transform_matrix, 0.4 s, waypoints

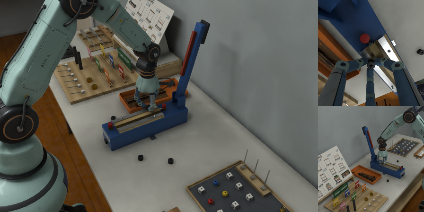R 454 90 101, 0 0 -100, -91 -41 0, 19, tips 0 -18 146, 14 10 146, -17 7 146. Base. Camera 13 -769 863, 39 68 -62, 87 -49 0
matrix: 0.406 -0.914 0.004 0.454 -0.914 -0.406 0.001 0.090 0.000 -0.004 -1.000 0.101; gripper: 0.019; thumb: 0.000 -0.018 0.146; index: 0.014 0.010 0.146; middle: -0.017 0.007 0.146
base: 0.000 0.000 0.000

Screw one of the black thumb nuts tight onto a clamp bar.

matrix: 0.500 -0.866 0.004 0.454 -0.866 -0.500 0.001 0.090 0.001 -0.004 -1.000 0.102; gripper: 0.022; thumb: 0.000 -0.017 0.146; index: 0.016 0.012 0.145
